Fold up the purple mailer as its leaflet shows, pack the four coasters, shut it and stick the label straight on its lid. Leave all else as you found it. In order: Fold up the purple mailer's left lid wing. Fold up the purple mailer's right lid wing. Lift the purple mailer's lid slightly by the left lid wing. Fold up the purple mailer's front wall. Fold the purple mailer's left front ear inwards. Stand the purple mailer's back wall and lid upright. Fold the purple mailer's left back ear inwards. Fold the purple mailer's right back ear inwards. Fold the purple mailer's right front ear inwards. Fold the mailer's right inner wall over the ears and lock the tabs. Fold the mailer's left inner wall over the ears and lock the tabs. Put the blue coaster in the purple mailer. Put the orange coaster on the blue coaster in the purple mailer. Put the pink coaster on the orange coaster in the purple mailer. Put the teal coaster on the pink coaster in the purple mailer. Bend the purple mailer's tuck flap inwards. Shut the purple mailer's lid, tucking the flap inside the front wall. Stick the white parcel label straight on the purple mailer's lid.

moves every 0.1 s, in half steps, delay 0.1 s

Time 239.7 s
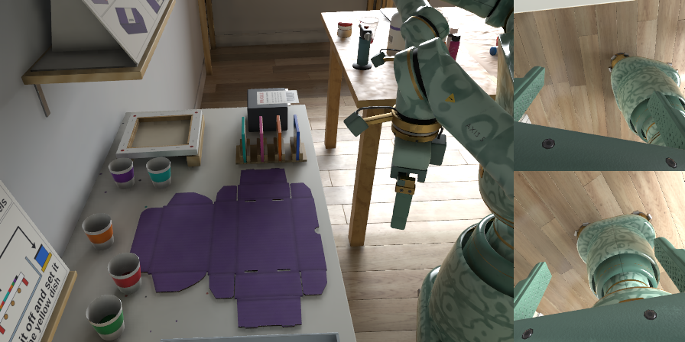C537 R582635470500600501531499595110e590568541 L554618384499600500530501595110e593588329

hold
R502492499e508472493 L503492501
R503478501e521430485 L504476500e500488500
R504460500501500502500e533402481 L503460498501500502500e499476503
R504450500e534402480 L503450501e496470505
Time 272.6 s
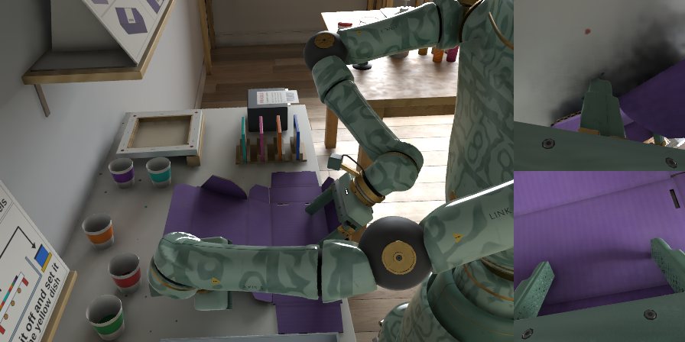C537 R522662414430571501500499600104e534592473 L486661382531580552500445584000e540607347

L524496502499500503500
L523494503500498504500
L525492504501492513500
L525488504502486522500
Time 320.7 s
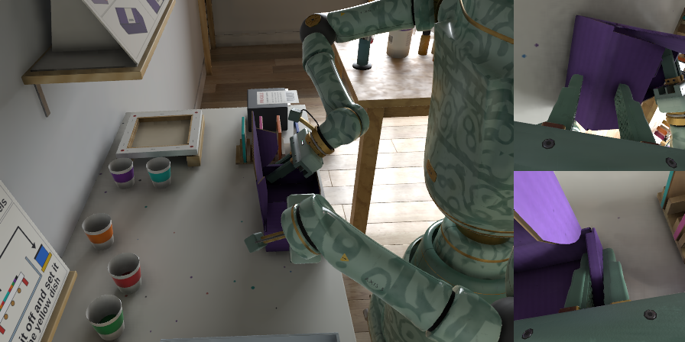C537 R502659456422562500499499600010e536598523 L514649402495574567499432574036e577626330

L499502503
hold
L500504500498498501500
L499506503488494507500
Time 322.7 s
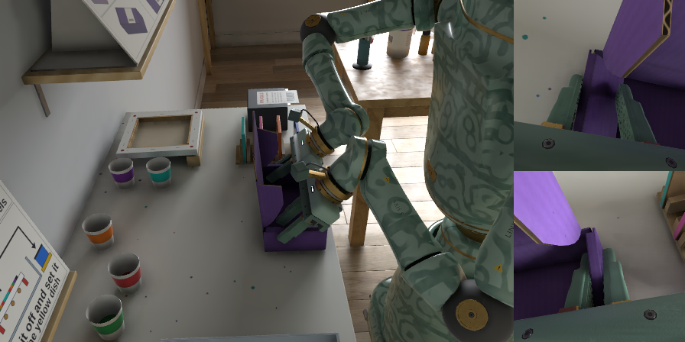C537 R502659456422562500500500600010e536598523 L505654405433574498499501600036e572635344

L490522492484500505500
L496516493489500502500
hold
hold
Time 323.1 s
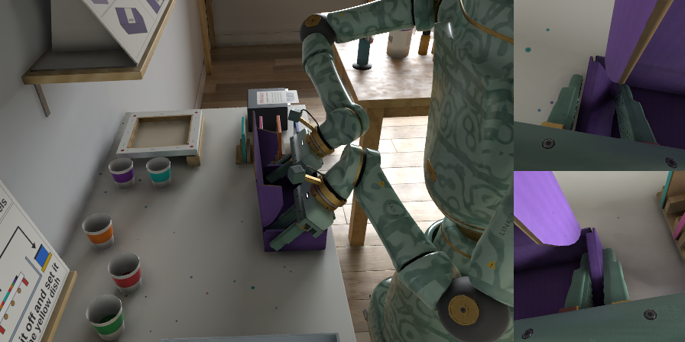C537 R502659456422562500500500600009e536598523 L502658403429570490498512599036e571635345

hold
L501500497500500500493
hold
R500506500 L500500496499500498493
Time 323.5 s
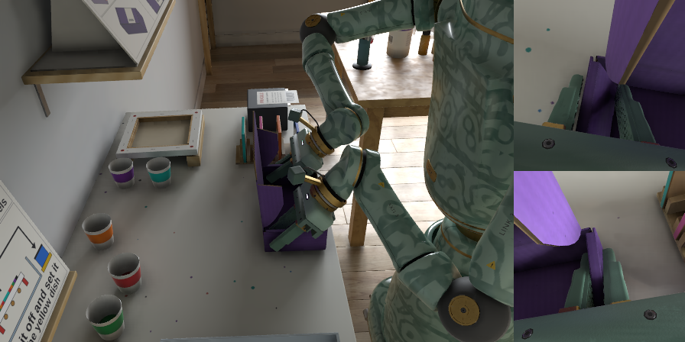C537 R502659456422562500499500600009e536598523 L502658403429570490499512599030e572635345

hold
L499502494502498499493
L499502494507498500500
L500502496509498499493
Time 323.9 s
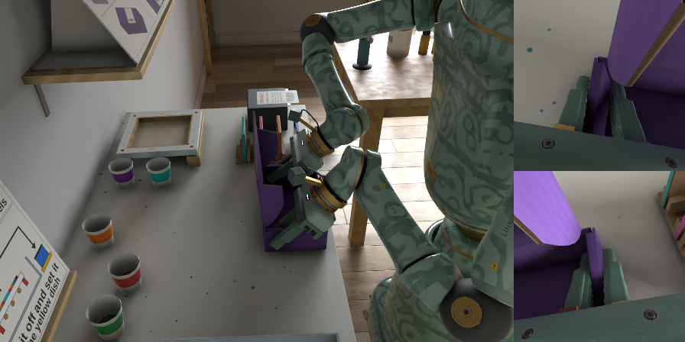C537 R502659456422562499499500600009e536598523 L502658402429570492499510599021e572635344

L500500496509500499500
L500500496509500499494
L500500496507498500500
L499500498504498500496
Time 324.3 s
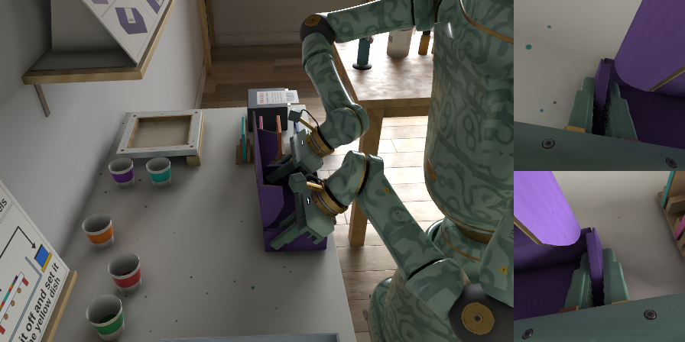C537 R502659456422562499499500600009e536598523 L502658402429571498499502600011e574633340

L499500498
hold
hold
L495504499499500510500
L492508498501500521500
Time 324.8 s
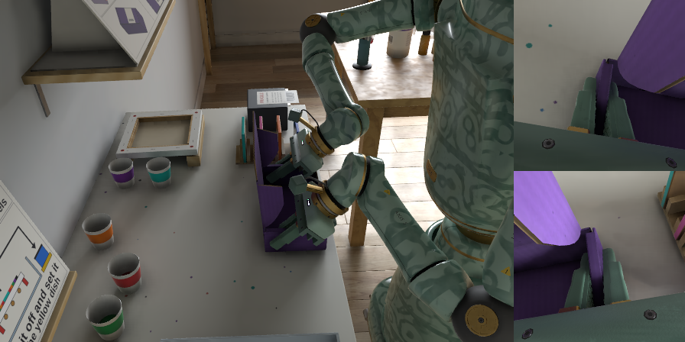C537 R502659456422562500499500600009e536598523 L502658401429571499498500600009e574633340

L492514498500500523500
L492518498501500521500e513500490
L495520499500500512500
hold
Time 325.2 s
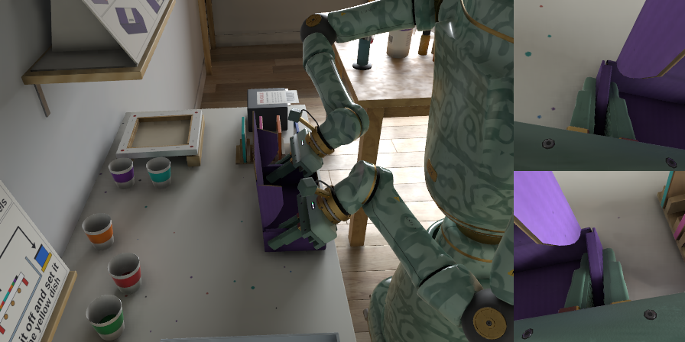C537 R502659456422562500499500600009e536598523 L501657401419559499499500600010e577633338

hold
hold
hold
R497502499500500500500
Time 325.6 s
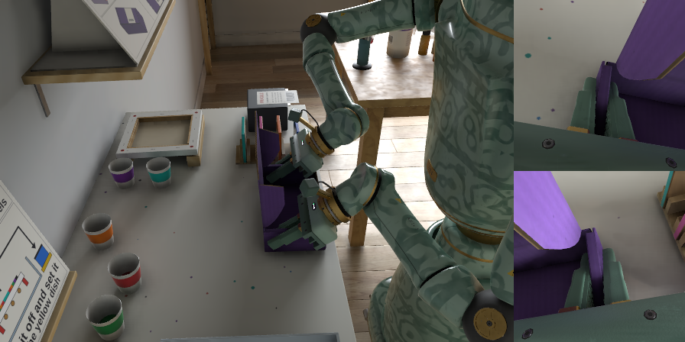C537 R502659456422562500499500600009e536598523 L501657401419558499499500600009e577633338

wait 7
R497502499500500500521 L498514501
R502498499499500498500 L498508501
R518482499500500488500 L499506503500500500500
R537464499501500478500
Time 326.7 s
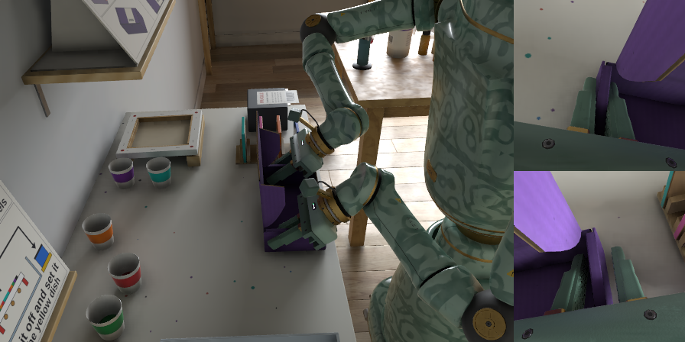C537 R502659456422563500499500600030e536598523 L501657401419558499499500600009e577634338

R547454500500500472500
R546454499499500470500e492452510
R537460499500498477500
R524466502501494483500
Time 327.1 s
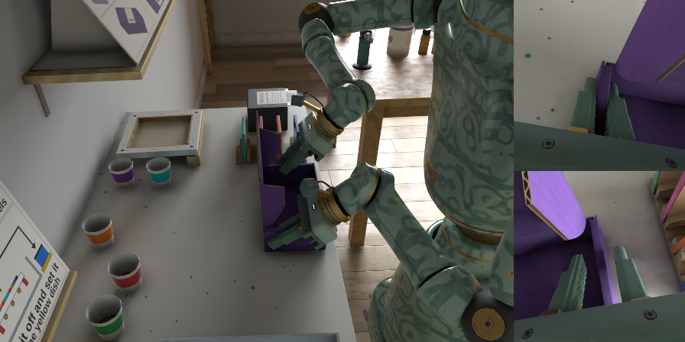C537 R510651456433574499499500600030e535591525 L501657402419558499498500600009e577634338

R515464514501476490500
R510454524501456497500
R511448538500440500500
R510448545499432503500
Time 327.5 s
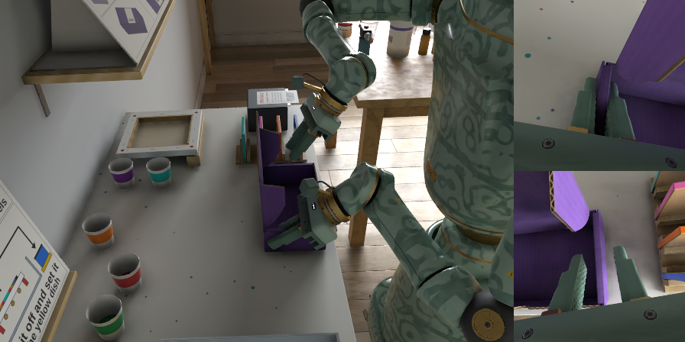C537 R515642458442581489482500598030e537585535 L501657402419558499498500600009e577634338

R511464549496426505500
R510482552492426507500
R510494552492430507500
R508498549493436509500
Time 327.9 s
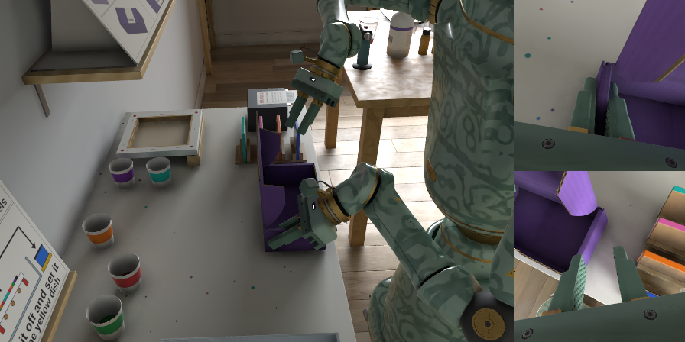C537 R518634469454579459435501576030e556582561 L501657402419558499498500600009e577634338

R507500547492442507500
R505502553494446506500
R504502558496446505500
R501510576498440504500e538518517
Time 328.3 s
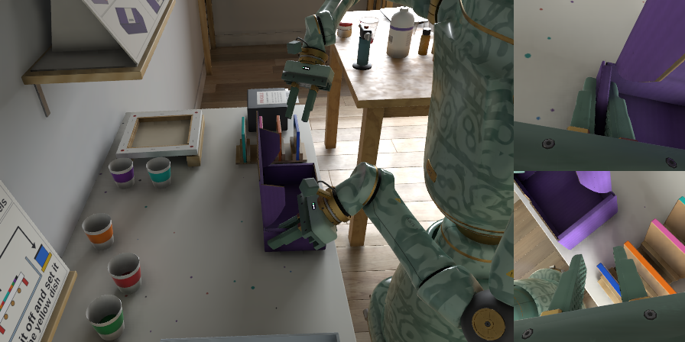C537 R520634480473575439409501542030e573580573 L501657402419558499498500600009e577634338

R501518599498434501500e524524509
R505514579498448501500
R503504533498474501500
L500506500
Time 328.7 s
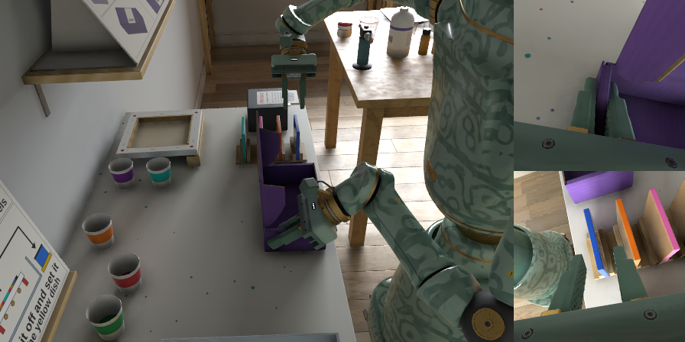C537 R520636497499573432400500502030e579583575 L501657402419558499499500600009e577634338

hold
hold
hold
hold
R502500499
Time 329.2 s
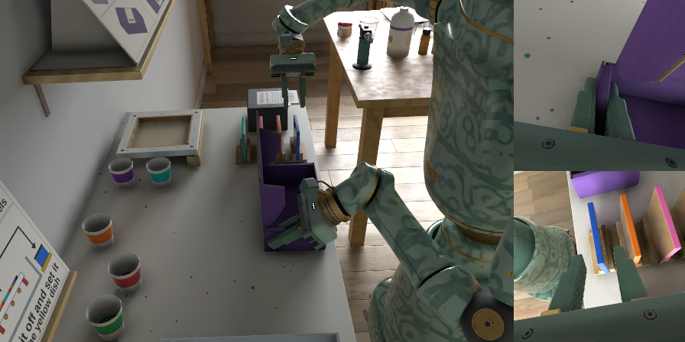C537 R520636498501573432400500499030e578583575 L501657402419558499498500600009e577634338

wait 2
R503508485500500500497
R503516470500498500500
R503522466
R502524471
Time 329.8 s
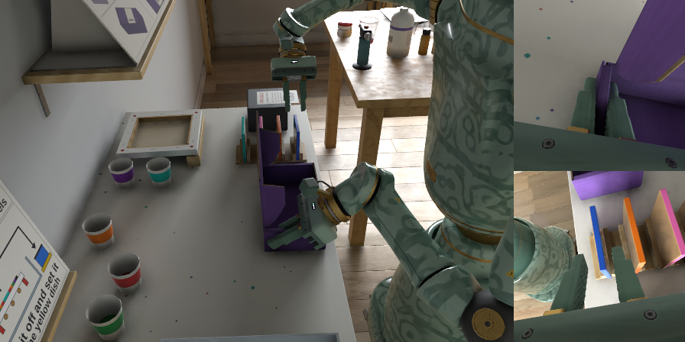C537 R521638495501573432400500498027e577584574 L501657402419558499498500600009e577634338

R501524474
R502526476
R502528476
R500526477
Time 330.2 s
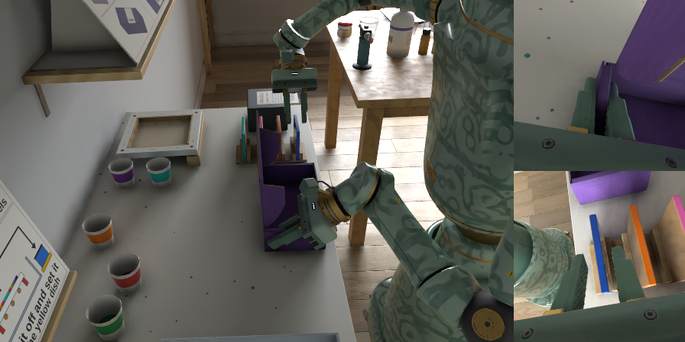C537 R521644489502573432400500497027e573587572 L501657402419558499498500600009e577634338

R501516486
hold
hold
hold
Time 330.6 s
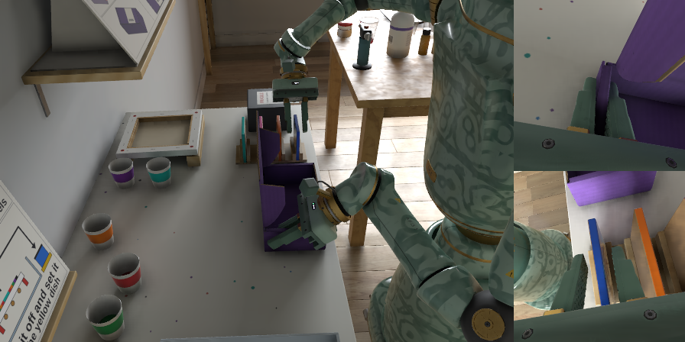C537 R521647486501573432400500498027e571588571 L501657402419558499498500600009e577634338

hold
hold
hold
R498498501
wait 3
R500500500500500500496
hold
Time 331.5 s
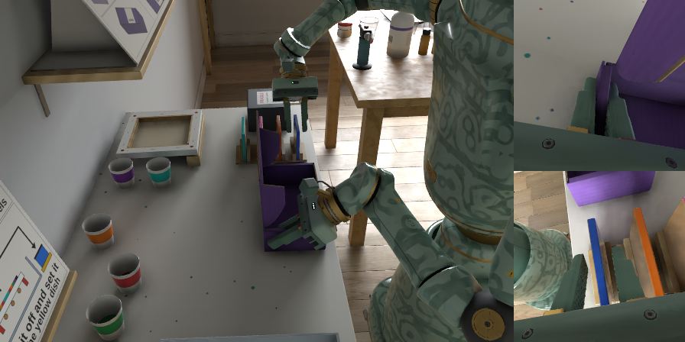C537 R521647486501573432400500498026e571588571 L501657402419558499498500600009e577634338

R500500500500500500496
hold
R500500500500500500496
hold
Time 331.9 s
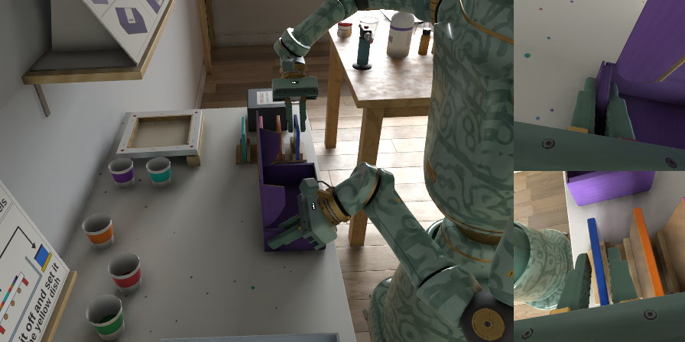C537 R521647486501573432400500498015e571588571 L501657402419558499498500600009e577634338

R499500498500500500496
hold
R500500500500500500497
hold
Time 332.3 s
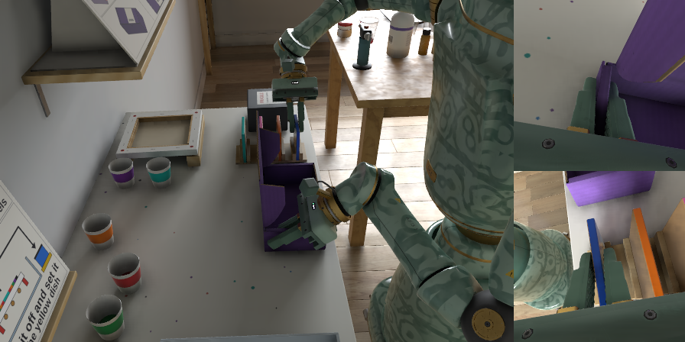C537 R521647486501573432400500498011e571588571 L501657402419558499498500600009e577634338

R502500499500500500497
hold
R500488500
R500468500
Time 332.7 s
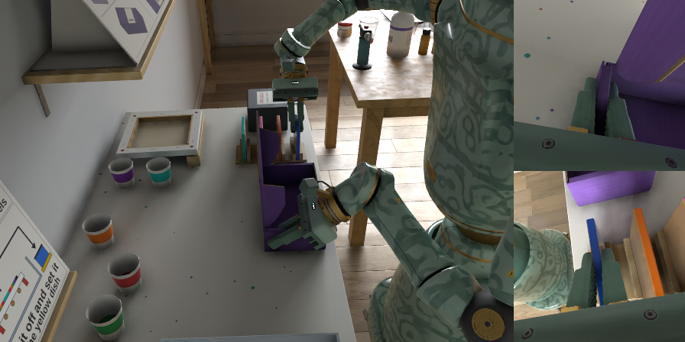C537 R521647486501573432400499498008e571588571 L501657402419558499498500600009e577634338

R499448498
R498432497
R496432493
R497450488
